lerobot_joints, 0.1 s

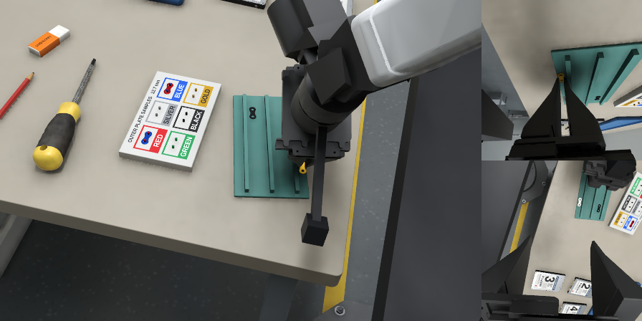R joints 34 -15 115 68 83 104, 242 -101 197, 9 21 -97, 93 33 16, 75. L joints 46 11 135 6 76 -23, 277 41 18, 14 -50 -85, 96 29 -1, 6. Camera 255 495 548, 14 -62 -77, -95 -29 6
{"right_j1.pos": 34.1, "right_j2.pos": -14.6, "right_j3.pos": 115.5, "right_j4.pos": 67.9, "right_j5.pos": 83.1, "right_j6.pos": 104.5, "right_grip.pos": 100, "left_j1.pos": 45.8, "left_j2.pos": 10.8, "left_j3.pos": 134.8, "left_j4.pos": 6.3, "left_j5.pos": 75.8, "left_j6.pos": -23.3, "left_grip.pos": 7}

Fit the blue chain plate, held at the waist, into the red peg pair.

{"right_j1.pos": 34.1, "right_j2.pos": -14.6, "right_j3.pos": 115.5, "right_j4.pos": 67.9, "right_j5.pos": 83.1, "right_j6.pos": 104.5, "right_grip.pos": 100, "left_j1.pos": 45.8, "left_j2.pos": 10.4, "left_j3.pos": 134.8, "left_j4.pos": 6.9, "left_j5.pos": 75.8, "left_j6.pos": -23.3, "left_grip.pos": 6}
